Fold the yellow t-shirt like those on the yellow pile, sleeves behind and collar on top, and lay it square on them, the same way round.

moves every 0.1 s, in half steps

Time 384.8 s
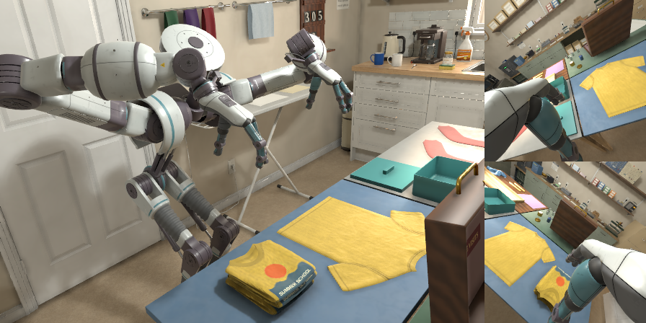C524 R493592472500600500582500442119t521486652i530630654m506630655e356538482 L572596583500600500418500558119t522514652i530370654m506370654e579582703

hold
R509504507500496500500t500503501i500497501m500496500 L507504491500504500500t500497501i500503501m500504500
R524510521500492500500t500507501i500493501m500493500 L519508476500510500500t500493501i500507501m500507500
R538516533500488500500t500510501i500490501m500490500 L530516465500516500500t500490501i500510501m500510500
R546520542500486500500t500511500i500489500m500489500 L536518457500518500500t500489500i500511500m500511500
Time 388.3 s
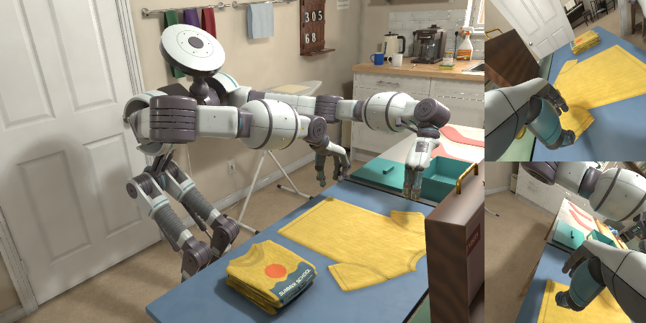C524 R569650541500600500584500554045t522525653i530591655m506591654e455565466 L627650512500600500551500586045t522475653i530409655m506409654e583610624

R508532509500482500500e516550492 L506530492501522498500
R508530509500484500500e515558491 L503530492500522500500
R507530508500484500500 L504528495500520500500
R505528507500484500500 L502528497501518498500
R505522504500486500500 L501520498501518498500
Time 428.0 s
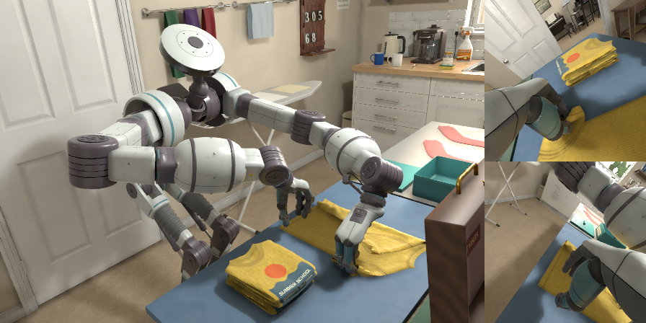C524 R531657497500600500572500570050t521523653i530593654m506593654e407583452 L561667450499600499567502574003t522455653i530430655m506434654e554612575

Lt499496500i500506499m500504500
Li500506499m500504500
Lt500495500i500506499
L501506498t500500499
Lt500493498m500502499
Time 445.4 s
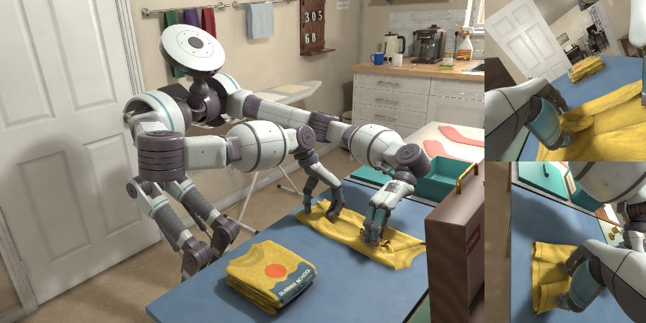C524 R554662512479596480598521500051t521522653i530594654m505593655e446584458 L586662472477594477562533571047t521476653i530408655m506409655e572622602

R497492498511504489500 L495498496509500492500
R495492496510502487500 L494500495507500491500
R497490495510504487500 L495500493507500491500
R498486496511506489500 L494498495509500492500
R498480493511506489500 L495498496509500492500
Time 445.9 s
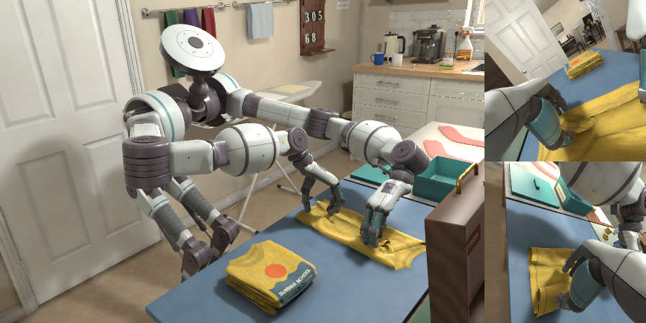C524 R554659511489599490599511498051t521522653i530594654m505593655e438587456 L584662471484597484564522573047t521476653i530408655m506409655e572618600

R496476492509506489500 L494498495509500492500
R496474489509506489500 L494500495509500492500
R495474491509506489500e463508491 L494498495506500492500
R496482492508504493500 L497498498504500495500
hold
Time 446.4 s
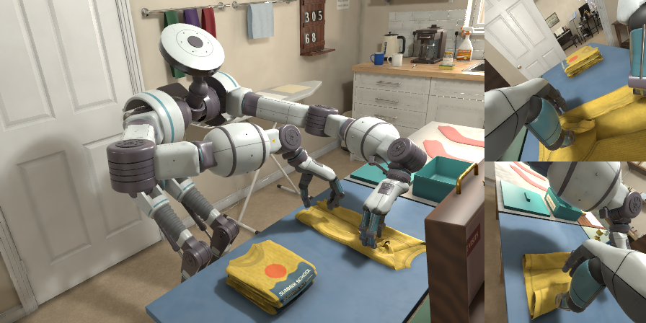C524 R553653510497600497600503494051t521522653i530594654m505593655e429588454 L583661470490599490566514574047t521476653i530408655m506409655e571614597

hold
L503502500
hold
R500500500
hold
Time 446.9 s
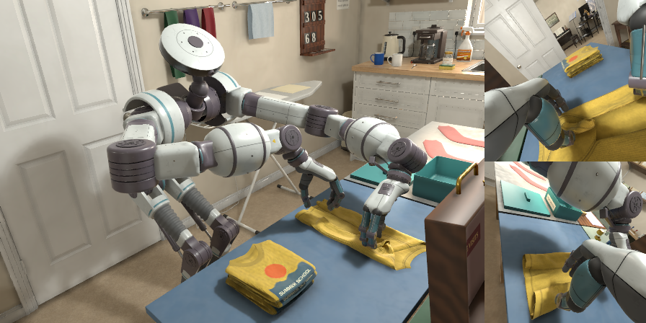C524 R553654510496600497600503494051t521522653i530594654m505593655e429588454 L583662470490599490566514574047t521476653i530408655m506409655e571614597

hold
hold
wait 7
R506502502500496500500 L500502500504500495500
R512506504501492498500 L499504502509500492500
R516510505501488498500 L499504502510500490500
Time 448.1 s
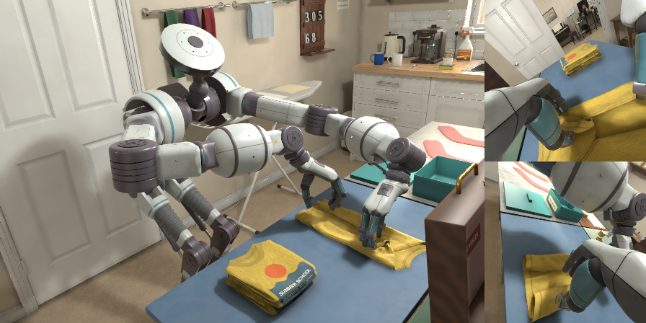C524 R555654510497600497600503497051t521522653i530594654m505593655e430588454 L583662471493600493566509575047t521476653i530408655m506409655e570613596

R516512505501488498500 L500504503509500492500
R518514504501486498500 L500504503509500492500
R519516505502484497500 L502502504510500490500
R516518505502484497500 L505502507507500491500e502480497
R515520504502484497500 L510502510506500492500
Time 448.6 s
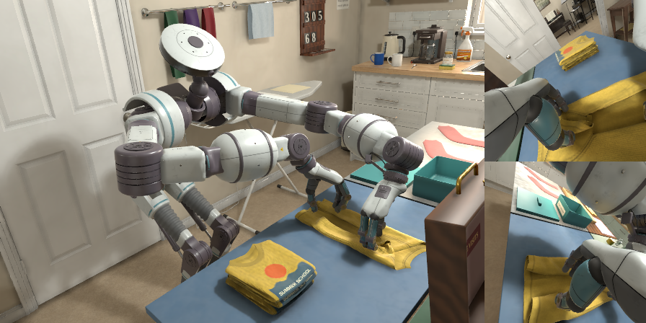C524 R559658511499600498599501511051t521522653i530594654m505593655e433590454 L584663472501600501566499575047t521476653i530408655m506409655e570609594

R513520503501484498500 L513504516506500492500
R510520503501484498500 L515502517508500493500
R506520502503484500500 L516502518
R503520500504486498500 L518500519
R503518500501488498500 L519500521
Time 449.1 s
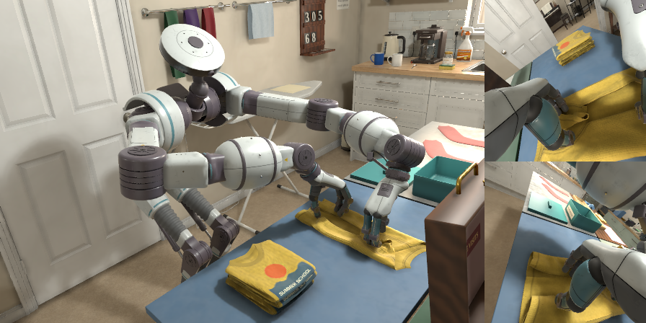C524 R561663512500600500597500523051t521522653i530594654m505593655e434593454 L588664476505600505566493575047t521476653i530408655m506409655e571607596

R500514500501490498500 L521500522
R500508500 L521502522
L521502522
L519500521
L519498521
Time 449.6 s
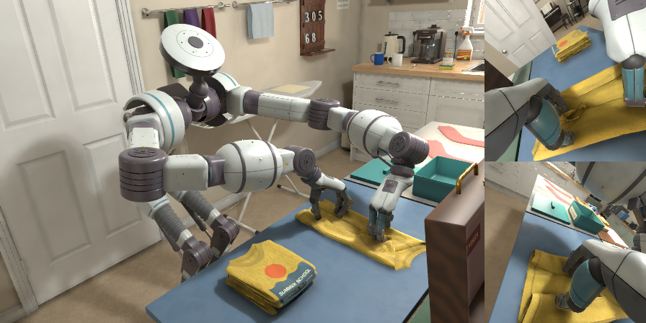C524 R561665512501600500596499528051t521522653i530594654m505593655e434594454 L594664482505600505566493575047t521476653i530408655m506409655e574608601

L518500519e509494515
Re500492500 L516500518
L518500516
L518500516
L518500516
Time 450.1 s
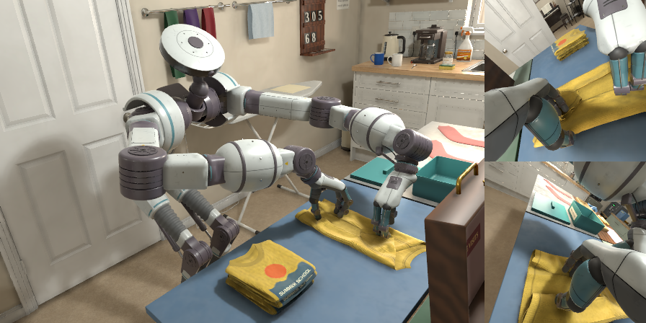C524 R561665512501600500596499528051t521522653i530594654m505593655e434593454 L599664487505600505566493575047t521476653i530408655m506409655e575607604

L516498518
L515498517
L515498517
L514500514
L514500514
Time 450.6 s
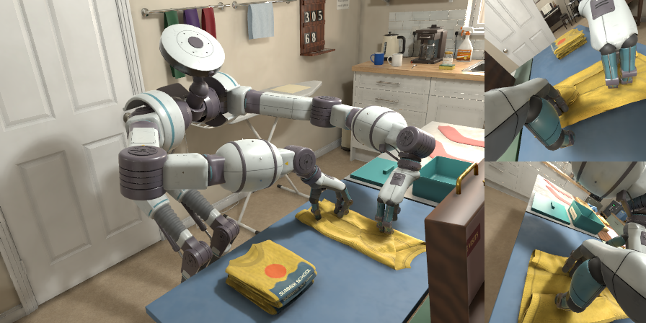C524 R561665512501600500596499528051t521522653i530594654m505593655e434593454 L603663491505600505566493575047t521476653i530408655m506409655e577608607

L509500507
hold
hold
hold
hold
R500502500
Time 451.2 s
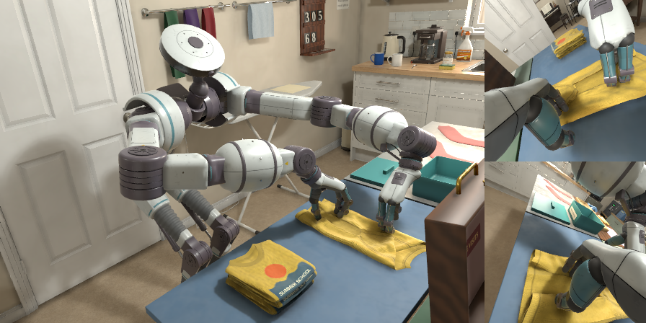C524 R561665512500600500596499528051t521522653i530594654m505593655e434593454 L603663491505600505566493575047t521476653i530408655m506409655e577608608

R500504500
R500506500
hold
R500504500
R500504500
